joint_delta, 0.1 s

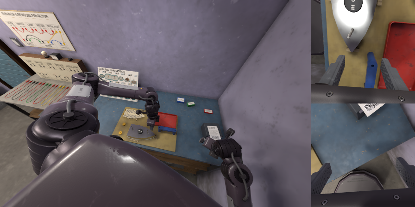R joints -5 12 -24 119 -14 -91 41, 433 -101 237, 34 0 -94, 0 -100 0, 110. L joints 58 60 -87 105 -68 -22 64, 387 269 162, 1 0 -100, 91 40 0, 60. Torso joints 932. Head 36 51. Camera 116 47 838, 51 37 -78, 59 -81 0

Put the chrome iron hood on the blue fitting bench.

R500500500499500500500500 L474589497548539505453500 E500500
